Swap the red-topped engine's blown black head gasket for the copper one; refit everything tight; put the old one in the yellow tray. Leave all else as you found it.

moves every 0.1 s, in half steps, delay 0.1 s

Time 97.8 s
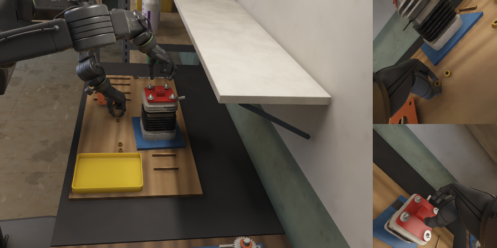C533 R491629518500600500598500522046t512510605i520569606m505568606r492534556l482533550e452567440 L450683539500600500400500492004t513472603i513447604m506464559r492466553l482467548e406601600

R498498496 Lt500511502i499491502m500500502
Lt499509501m500500502r500500501l500500501
Li499495501m500500501r500500501
hold
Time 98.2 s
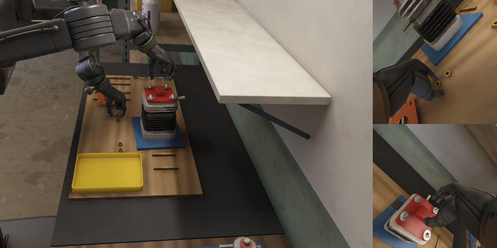C533 R491629518500600500598500522046t512510605i520569606m505568606r492534556l482533550e452566439 L450683539500600500400500492017t513482605i513441605m505464562r492466555l482467550e406601600

R498500498 Li499496501
hold
Lt500501500
R498508498t500501500m500499500 L500490500t500498500
R500522496t501508499i500496499m500496499r500500499 L500470502t500496500
R500536496t500502500i500498500m500497500 L497440506i500500499
